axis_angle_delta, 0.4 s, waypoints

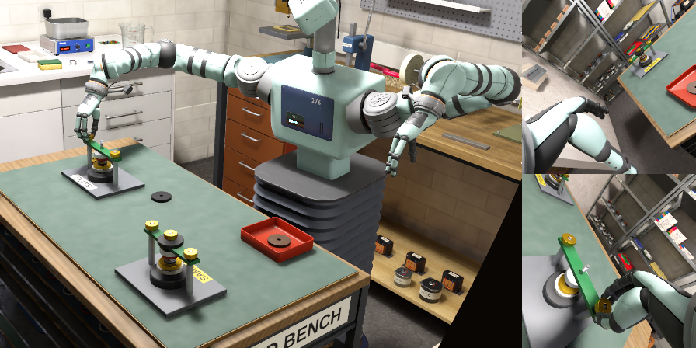R 554 -416 129, -1 -1 -100, 97 24 -1, 20, tips 12 23 104, 20 56 105, 5 55 105. L 397 459 282, 0 0 -100, -100 0 0, 81, tips 13 10 103, 18 -89 104, 3 -90 105. Camera 1548 995 767, -72 -57 -40, -64 76 7

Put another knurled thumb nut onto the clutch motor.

right position: 0.0 0.1 -0.1; rotation: 0.00 -0.01 -1.00 51.0; gripper: 0.5; thumb: 0.2 1.4 -0.4; index: -0.1 -0.7 -0.2; middle: 0.0 -0.6 -0.2
left position: 0.1 0.0 0.0
